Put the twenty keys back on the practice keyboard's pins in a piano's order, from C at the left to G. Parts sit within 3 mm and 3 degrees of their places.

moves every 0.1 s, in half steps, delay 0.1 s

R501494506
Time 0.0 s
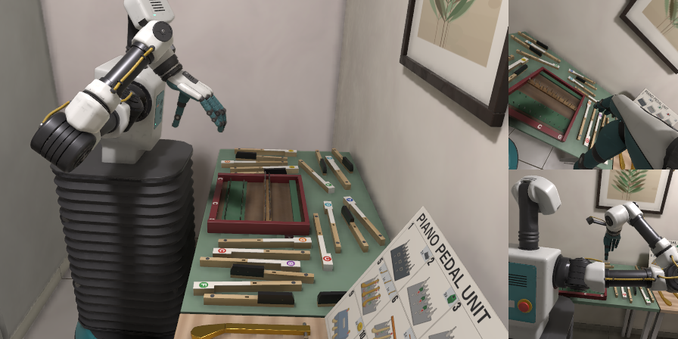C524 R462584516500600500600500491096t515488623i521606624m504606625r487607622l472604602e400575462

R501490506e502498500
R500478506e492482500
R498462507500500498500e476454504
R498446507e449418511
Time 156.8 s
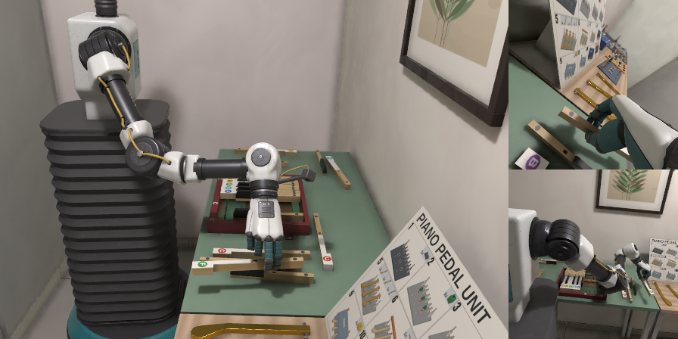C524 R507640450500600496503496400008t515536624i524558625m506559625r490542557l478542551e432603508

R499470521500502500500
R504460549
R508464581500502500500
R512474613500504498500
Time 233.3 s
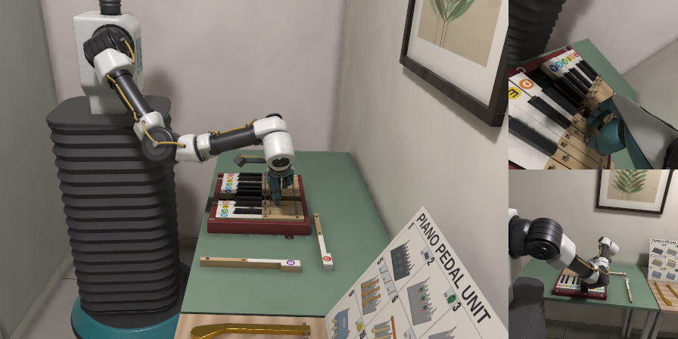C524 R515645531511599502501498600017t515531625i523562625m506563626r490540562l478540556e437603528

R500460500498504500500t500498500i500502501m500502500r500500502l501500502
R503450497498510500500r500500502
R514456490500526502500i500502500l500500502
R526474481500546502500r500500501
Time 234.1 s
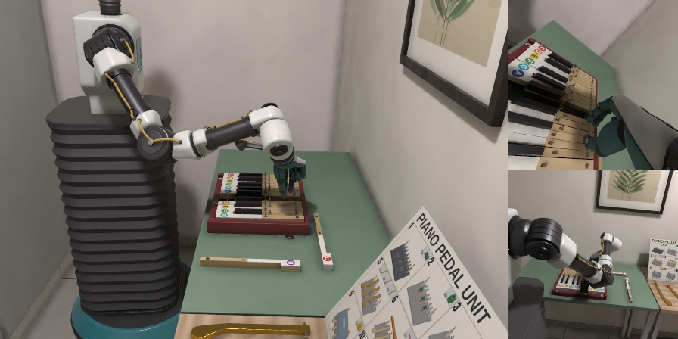C524 R522636526509600499541498591021t515529624i524565625m506565626r490541566l478539560e435601523

R553496464505586503500
R552496462504588501500
R552500462504586501500
R550506463504584499500
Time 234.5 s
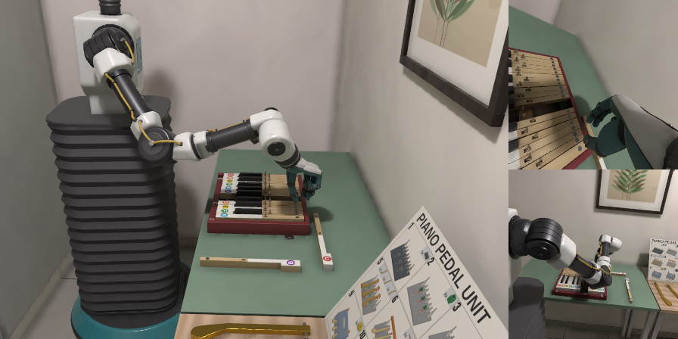C524 R532636518505600498584497555021t515529624i524565625m506565626r490541566l478539560e436603525

R544522468504576499500t500503499i500499500m500498499
R535544475502562500500t501508498i500497499m500495498r500500498l501500498
R523550484502542500500t500503500i500499500m500498500r500499500l501500500
R512544491500524498500t500505499i500498499m500498499r500500499l501500499
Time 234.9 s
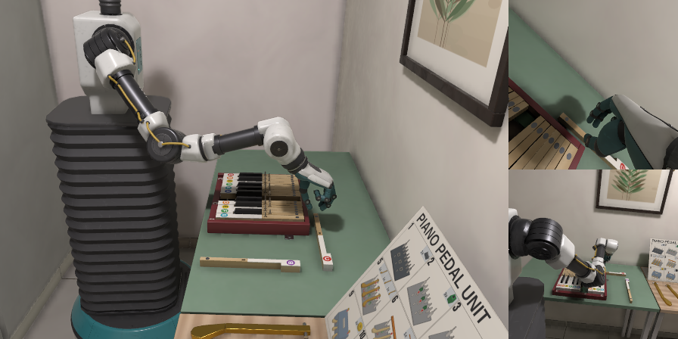C524 R541640511504600500600496508016t515532624i524563625m506563625r490541566l478539559e440605533

R503524497t500507498i499496499m500496499r500500497l500500497
Rt500497501i500500501m500501501r500500501l500500501
Rm500502501
Rr500500502l500500502
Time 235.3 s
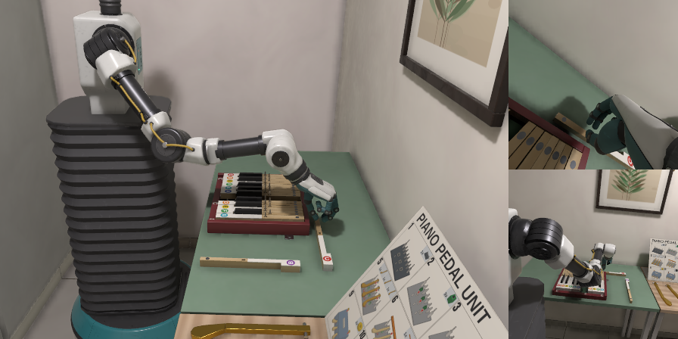C524 R543647510504600500600496498008t516538623i523561625m506560624r490540564l479539557e441606536

hold
hold
R506506500500502502500
R515514500
R515518502
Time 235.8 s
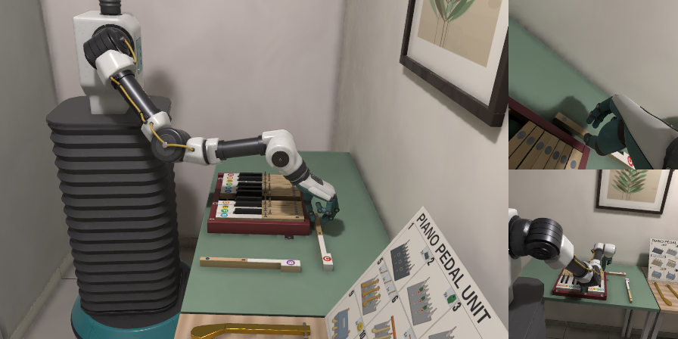C524 R543647510504600499600496497016t515532625i524563626m506562625r490540566l478539559e442606536

R507516502
R500512502
R498506500
R498500500t500499500
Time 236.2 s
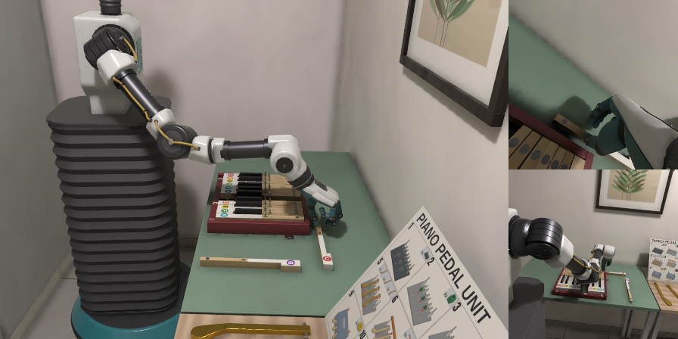C524 R546651510503600500600497497016t515532625i524563626m506562625r490540566l478539559e445604538

R502500501
R509500502
R515500502
R517500502
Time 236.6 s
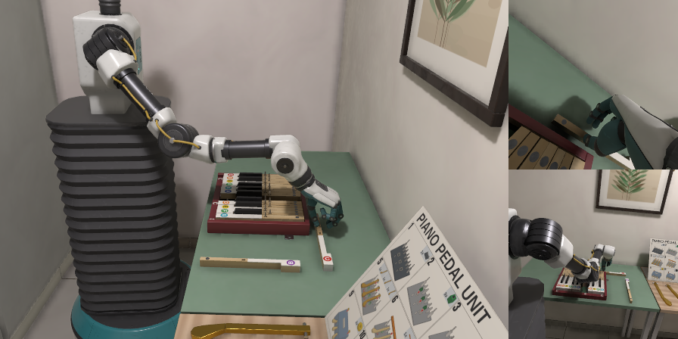C524 R546651510503600499600497497018t515530625i524563626m506562625r490540566l478539559e446603539

R515500502t499502499
R507498502
R500494502
R490488502t500502500
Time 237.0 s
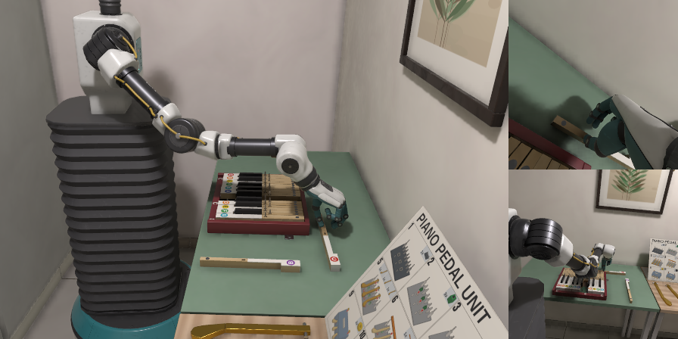C524 R549651510503600499600497497018t514530624i524563626m506562625r490540566l478539559e450600541

R482482502
R482482502
R490486502t501500500
hold
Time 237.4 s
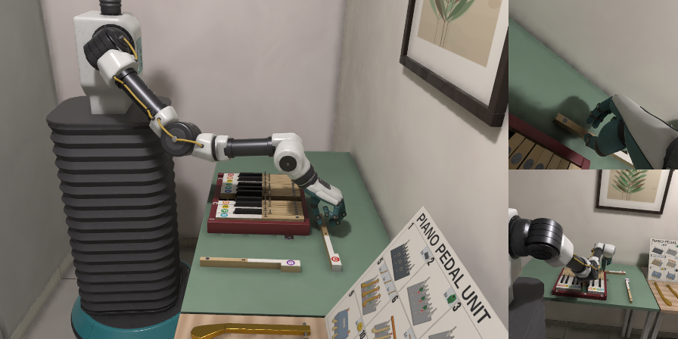C524 R547650510503600499600497497016t515532624i524563626m506562625r490540566l478539559e447602539

Rt500499500
hold
hold
R496500501500498498500t500498500i500502499m500502500
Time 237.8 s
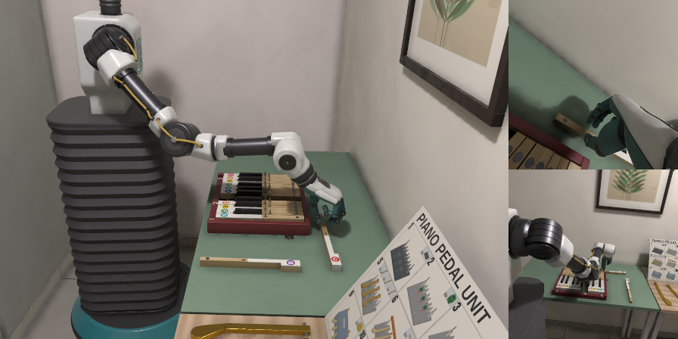C524 R547649510503600499600497497017t515531624i524563626m506562625r490540566l478539559e447602539

R496508499501494498500
R494518500i500501500
R496520499500496500500
R496520501
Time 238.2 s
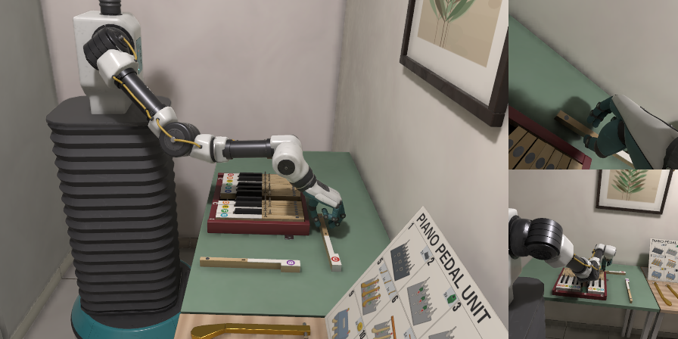C524 R547652510504600500600496499020t515529624i524564625m507564625r490540566l478539559e447602538

R499516502500498500500
R499508502
R499502502
hold
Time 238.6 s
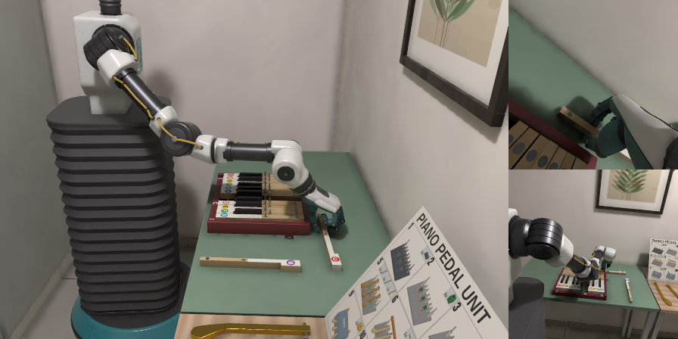C524 R547655509504600500600496501020t515529624i523564626m507564625r490540566l478539559e448602539

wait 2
Rt500505500i500495500m500495500
hold
Ri500494500m500495500
Rt500504500i500494500m500495500
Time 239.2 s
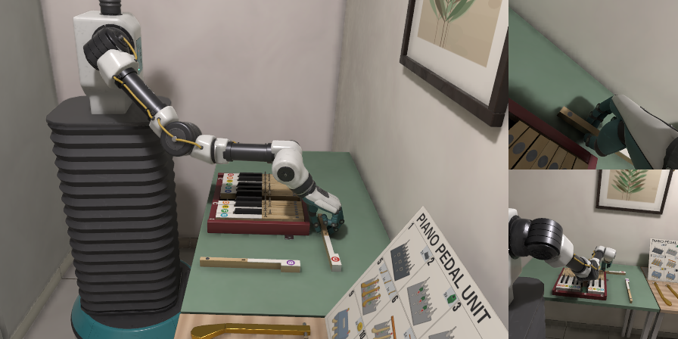C524 R547655509504600500600496501013t515532624i524561626m507561625r490540566l478539559e448602539

Rt500499500i500496500m500495500
Rt500503499i500498499m500499499
Rt501509497i499497498m499498498r500500498l501500499
Rt502516495i499495497m499497497r500500497l501500497
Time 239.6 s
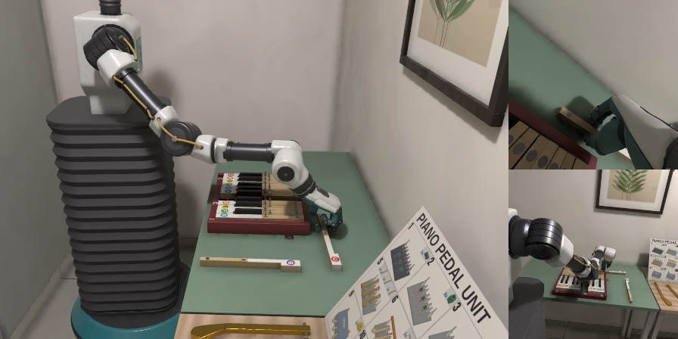C524 R547655510504600500600496501011t515531625i524557626m507557626r490540566l478539559e448602539

R497490503t502515495i499493497m499495497r500500497
R497480503m500494498r500500497l501500497
R496460501t501513496m500494498r500500497
R498436500r500500497l500500498
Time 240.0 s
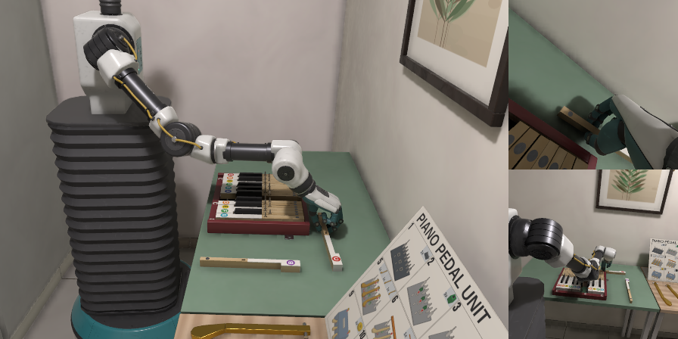C524 R547655510504600500600496500008t515535624i524558625m506558625r490540563l479539556e447602539

R498424500r500500497l500500498
R497428503
R497448503i498493498r500501497l500501498
R497470503
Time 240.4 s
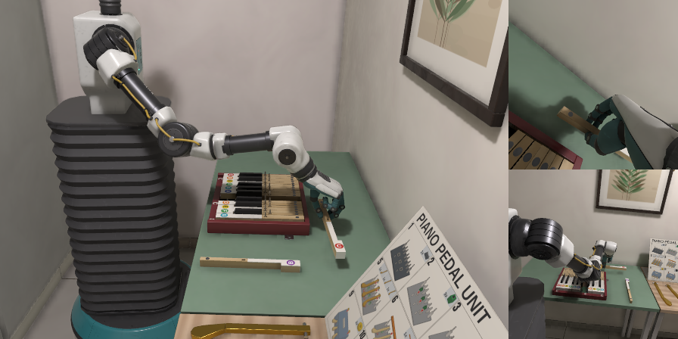C524 R547643510504600500600496500008t515534624i524557625m506558625r490540559l479539554e446602536

hold
Rt502513496r500501499l500501499
hold
R499494502
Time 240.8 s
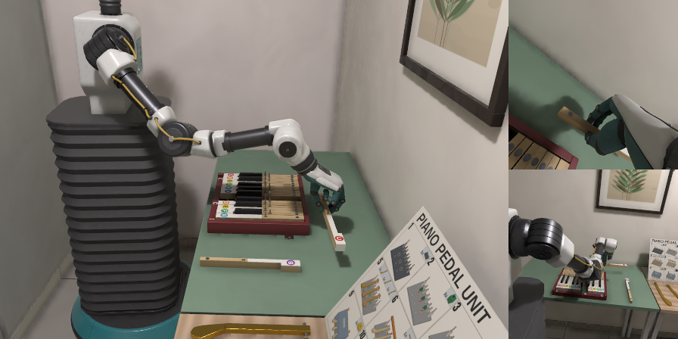C524 R547640510504600500600496501008t515534624i524557625m506558625r490541557l478541552e446601536

R495480503500504500500r499501499l500501499
R490466509500512500500
R475460523500532498500
R460466537500554498500
